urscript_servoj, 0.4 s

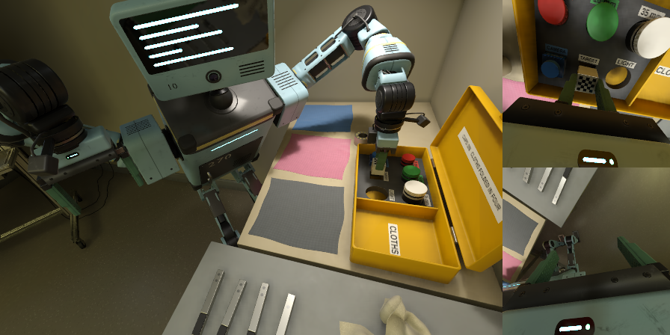R joints 37 130 32 108 139 -102 35, 359 -346 1111, 0 0 -100, 0 -100 0, 110. L joints 5 132 26 113 121 -68 78, 474 335 885, 0 0 -100, 65 -76 0, 34. Torso joints 270. Base. Camera 808 -224 1397, -72 30 -63, 50 85 -16
servoj([0.6472, 2.2622, 0.5570, 1.8847, 2.4290, -1.7854, 0.6082]) # right
rq_move(0) # right
servoj([0.0929, 2.3098, 0.4578, 1.9659, 2.1074, -1.1851, 1.3534]) # left
rq_move(177) # left
set_torso([0.270])
set_base([0.000, 0.000, 0.0000])

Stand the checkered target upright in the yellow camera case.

servoj([0.0854, 2.3070, 0.4537, 1.9741, 2.0965, -1.1731, 1.3513]) # left
rq_move(254) # left
